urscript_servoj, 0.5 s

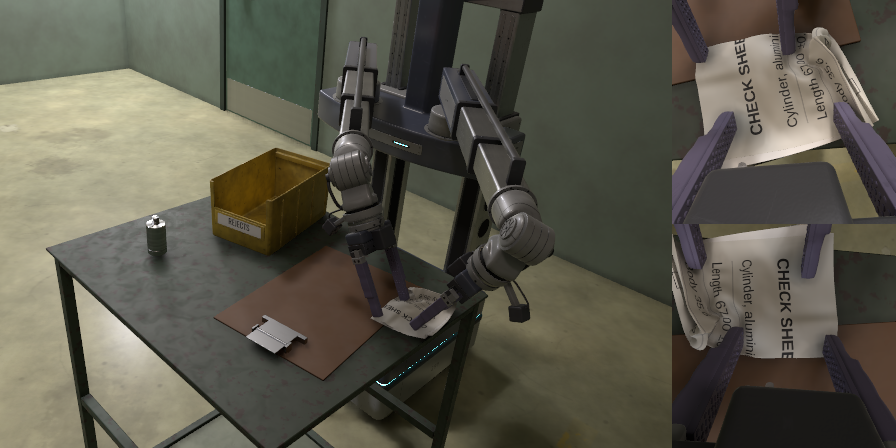R joints -40 209 209 24 -71 -54, 677 477 19, 0 51 -86, 100 0 0, 64. L joints 40 186 193 25 -110 -125, 647 546 21, 0 -52 -85, -100 0 0, 78. Torso joints 515. Camera 1398 955 623, -67 -58 -47, -68 72 9
servoj([-0.6970, 0.209, 0.209, 0.4265, -1.2389, -0.9402]) # right
rq_move(51) # right
servoj([0.6979, 0.186, 0.193, 0.4404, -1.9132, -2.1899]) # left
rq_move(5) # left
set_torso([0.515])

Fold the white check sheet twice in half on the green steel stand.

servoj([-0.7499, 0.213, 0.213, 0.4058, -1.2180, -0.8870]) # right
servoj([0.7479, 0.188, 0.196, 0.4126, -1.9273, -2.2431]) # left
rq_move(4) # left
